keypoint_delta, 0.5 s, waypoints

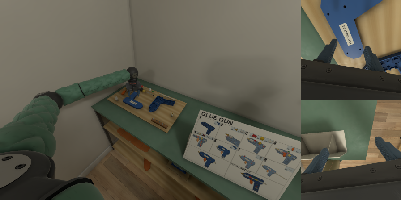R 724 310 273, 0 100 0, 94 0 -34, 110. L -139 579 735, -3 100 -1, 93 3 38, 64. Base. Head 20 40. Camera 1478, 0 65 76, 100 0 0

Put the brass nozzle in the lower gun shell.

R500500500 L442514605482499513524502487 B500500500
